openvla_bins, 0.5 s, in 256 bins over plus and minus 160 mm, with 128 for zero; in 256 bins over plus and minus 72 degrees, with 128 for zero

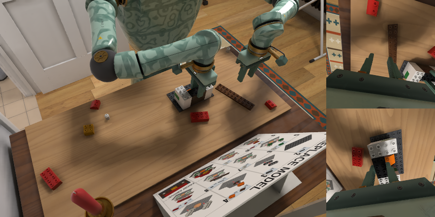R 122 -65 790, 0 56 83, -49 -72 49, 30. L 306 -121 812, 0 57 82, -88 40 -27, 39. Base. Camera 1470, 0 -57 -82

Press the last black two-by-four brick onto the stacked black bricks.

127 125 124 128 128 128 0 128 128 128 128 128 128 91 128 128 128
